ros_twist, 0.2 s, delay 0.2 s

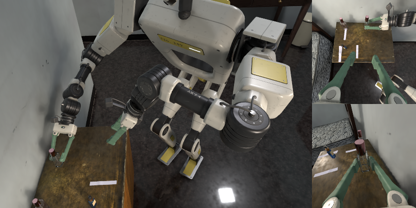R 712 -300 96, 81 40 -43, 45 -89 1, 31. L 564 -51 302, 30 -44 -84, -87 -49 -5, 56. Camera 927 402 1030, -58 -40 -71, -57 82 0

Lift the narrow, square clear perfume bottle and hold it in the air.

right_twist: {linear: {x: -0.134, y: 0.158, z: 0.044}, angular: {x: 0.01, y: 0.00, z: -0.11}}
right_gripper: {position: 0.021}
left_twist: {linear: {x: 0.072, y: -0.167, z: -0.056}, angular: {x: 0.09, y: 0.12, z: -0.05}}
left_gripper: {position: 0.056}
